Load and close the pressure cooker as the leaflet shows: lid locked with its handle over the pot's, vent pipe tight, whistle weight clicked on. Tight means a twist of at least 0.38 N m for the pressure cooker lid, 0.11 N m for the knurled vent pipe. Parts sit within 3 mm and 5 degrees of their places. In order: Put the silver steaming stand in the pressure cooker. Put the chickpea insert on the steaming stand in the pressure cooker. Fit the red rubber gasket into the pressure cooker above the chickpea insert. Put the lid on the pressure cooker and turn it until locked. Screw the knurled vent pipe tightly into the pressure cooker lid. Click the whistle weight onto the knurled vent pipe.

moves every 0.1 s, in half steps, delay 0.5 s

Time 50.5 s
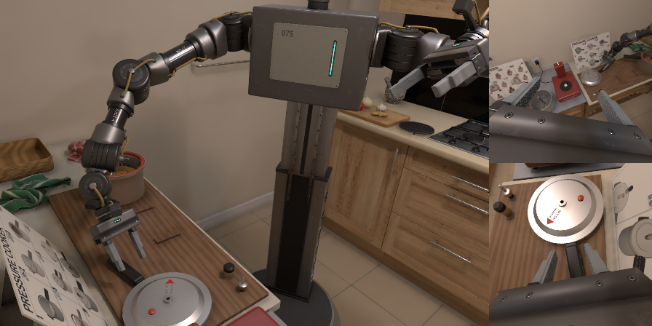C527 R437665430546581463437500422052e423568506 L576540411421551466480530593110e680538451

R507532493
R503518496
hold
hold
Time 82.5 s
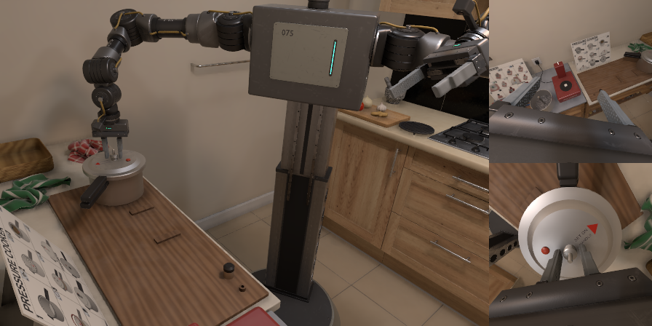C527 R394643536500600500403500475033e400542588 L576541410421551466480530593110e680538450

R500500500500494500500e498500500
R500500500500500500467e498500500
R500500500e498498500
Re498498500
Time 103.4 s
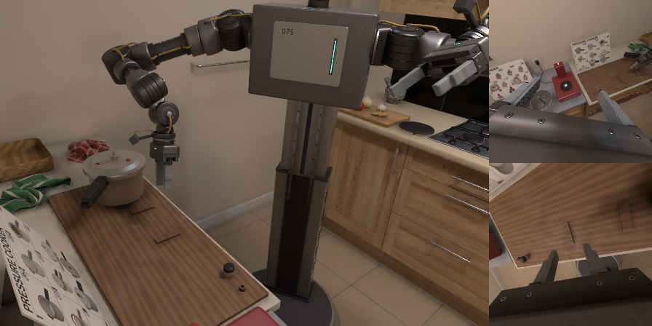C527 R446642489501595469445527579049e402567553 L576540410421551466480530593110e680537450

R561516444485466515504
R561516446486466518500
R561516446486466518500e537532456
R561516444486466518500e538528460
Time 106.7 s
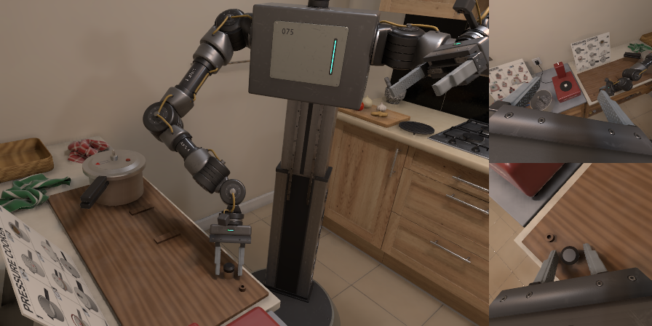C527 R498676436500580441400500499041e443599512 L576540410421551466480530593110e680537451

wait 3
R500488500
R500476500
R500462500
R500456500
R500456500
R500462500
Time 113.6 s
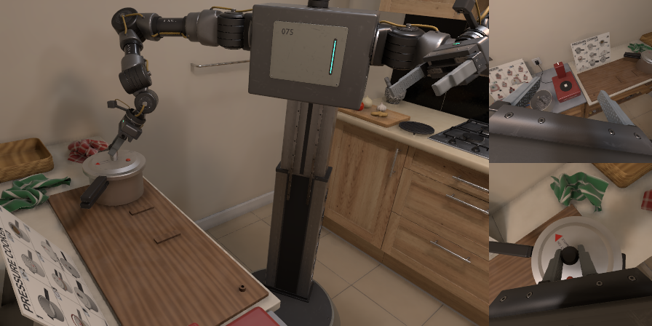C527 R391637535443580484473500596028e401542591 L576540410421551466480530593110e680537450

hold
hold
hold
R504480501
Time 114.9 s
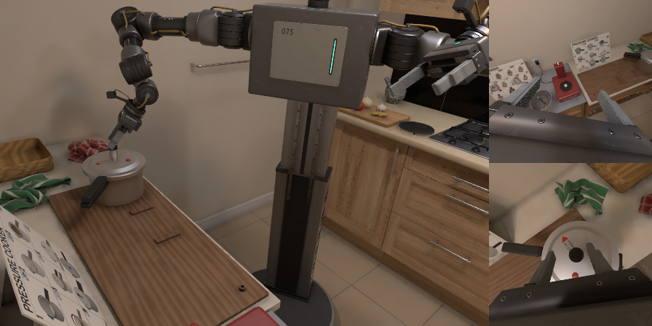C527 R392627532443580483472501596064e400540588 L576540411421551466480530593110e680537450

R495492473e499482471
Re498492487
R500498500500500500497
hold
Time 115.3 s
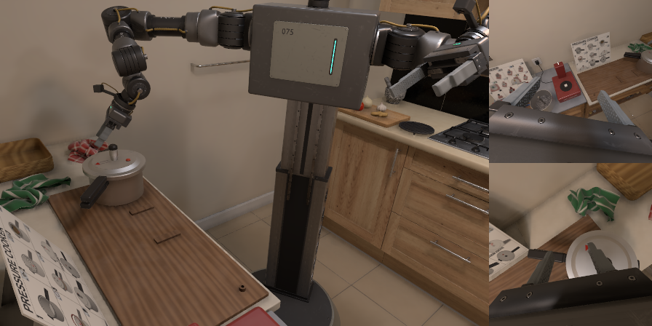C527 R389619517443581484473500596064e397538571 L576540410421551466480530593110e680537451

hold
hold
hold
R500500500
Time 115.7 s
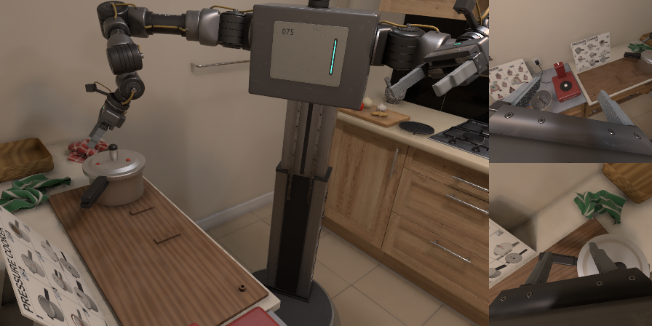C527 R387617508443581484473500596069e397534564 L577540410421551466480530593110e680537451

hold
hold
hold
hold
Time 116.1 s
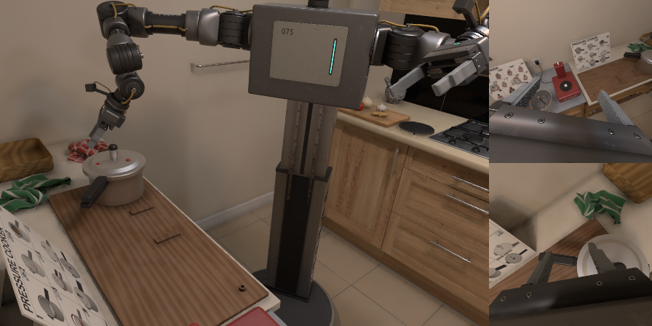C527 R387617508443581484473500596066e397534565 L576540410421551466480530593110e680537451

hold
hold
hold
hold
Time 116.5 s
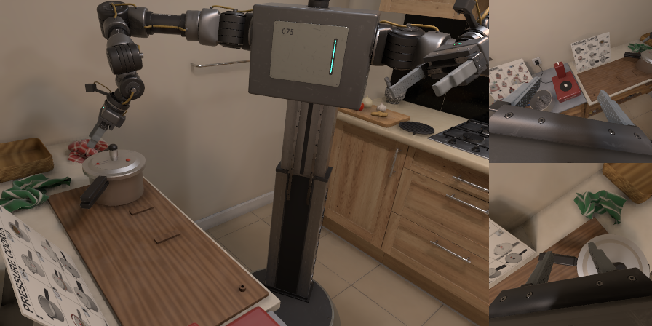C527 R387617508443581484473500596066e397534565 L576540410421551466480530593110e680537451

hold
hold
hold
hold
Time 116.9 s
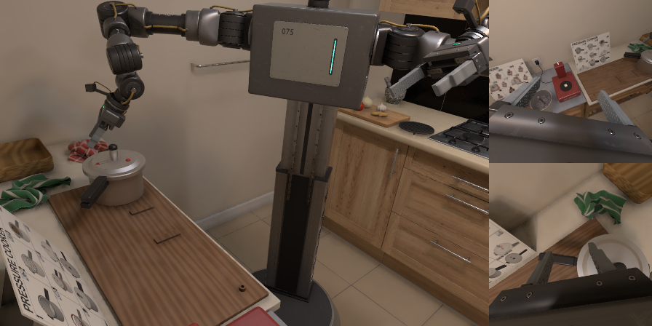C527 R387617508443581484473500596066e397534565 L576540410421551466480530593110e680537451

done
